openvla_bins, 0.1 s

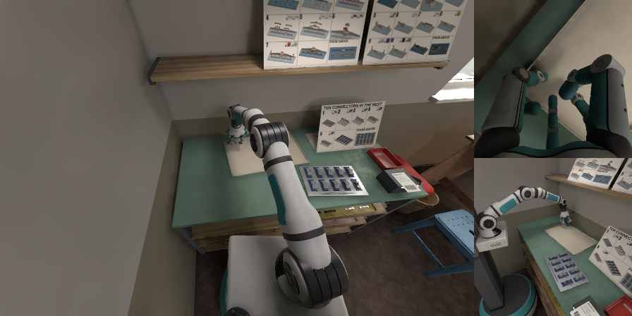R 2 -122 1052, 3 47 88, 3 88 -47, 38, tips 0 -27 147, 25 -8 108, 16 22 147, -16 21 147, -25 -9 108. Base. Camera 794, 0 -64 -77

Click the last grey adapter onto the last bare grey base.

120 125 131 128 124 120 60 128 128 128 128 128 128 128 128 128 128 128 128 128 128 128 128 128 128
